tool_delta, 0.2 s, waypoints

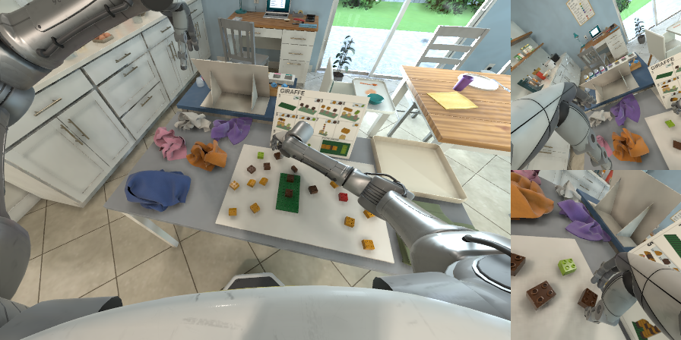R 115 674 610, 0 100 0, -41 0 91, 46, tips 13 19 134, 26 82 135, 7 81 135, -11 44 71. L -180 207 548, 0 100 0, 6 0 -100, 104, tips 9 10 133, 25 -112 135, 6 -113 135, -11 -113 131. Base. Camera 723, 0 81 59, 100 0 0

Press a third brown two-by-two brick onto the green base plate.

R499500514500500501483t502510500i500490500m500490500r500500500 L500500500 B500500500
